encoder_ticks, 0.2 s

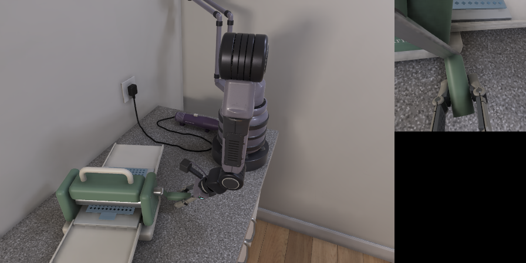R joints -55 65 124 92 -44 166, 283 165 41, 50 -51 -71, -41 -85 32, 22. Camera 446 690 617, -32 -78 -54, -93 37 0
1419,2790,3459,3089,1547,3934,22

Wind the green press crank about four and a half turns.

1410,2813,3362,3173,1542,3827,18
